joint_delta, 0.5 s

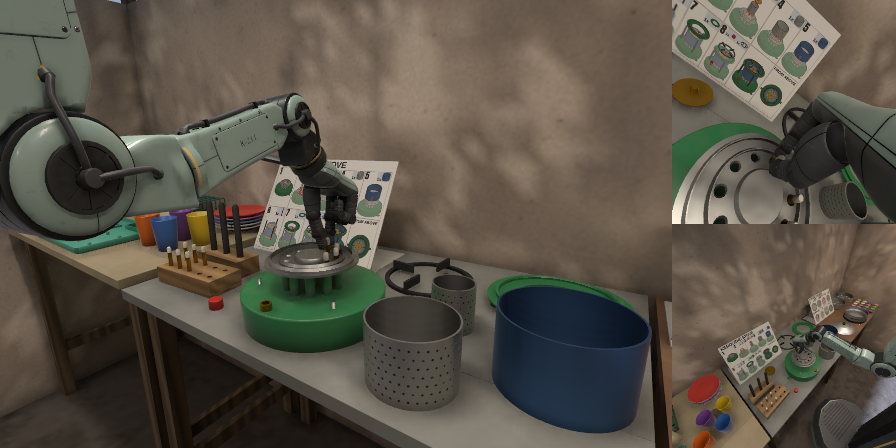R joints -19 -3 107 -6 -68 10, 539 152 142, 0 0 -100, 99 15 0, 1, tips 21 39 149, 22 64 151, 8 54 75, -14 51 68. Torso joints 778. Base. Camera 51 -386 357, 67 70 -25, 72 -69 -3

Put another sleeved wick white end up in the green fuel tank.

R468500538497459502515t499489500i498515498m500498509r500497508
